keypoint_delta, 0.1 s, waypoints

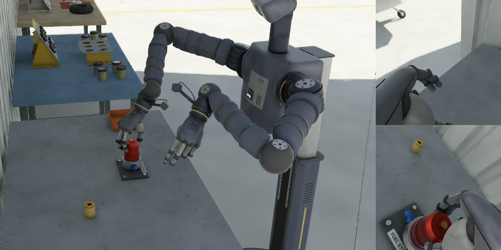R -179 859 1659, 0 100 0, -74 0 -67, 45, tips 15 17 124, 24 77 125, 6 77 125, -11 43 56, -22 42 51. L -25 722 1342, -45 89 5, 12 0 99, 64, tips 15 -7 125, 24 -87 126, 6 -86 125, -10 -40 66, -21 -39 60. Base. Camera 962, 2 42 91, 100 -4 0

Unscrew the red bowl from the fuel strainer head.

R501500499475500501524500498t503536489i498482496m500482494r501499500l500500500 L502501498498498506496499497t500500500i500500500m500500501r500500500l500500500
